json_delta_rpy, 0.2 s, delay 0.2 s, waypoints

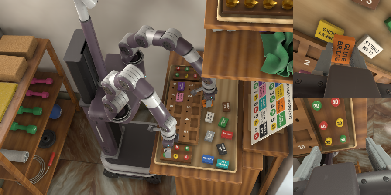R 343 -329 922, -1 0 -100, 0 -100 0, 94. L 508 8 850, -1 0 -100, 30 -95 -1, 39. Base. Camera 514 -1093 2443, -18 56 -81, 98 17 -10

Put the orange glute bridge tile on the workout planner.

{"right": {"position": {"x": -0.4, "y": -0.1, "z": 0.4}, "rotation": {"roll": -0.3, "pitch": -0.3, "yaw": 0.0}}, "left": {"position": {"x": -36.7, "y": -68.4, "z": -0.1}, "rotation": {"roll": 0.1, "pitch": -0.1, "yaw": 40.7}, "grip": 0.31}, "base": {"forward": -0.2, "left": 0.1, "turn_left": 0.0}}
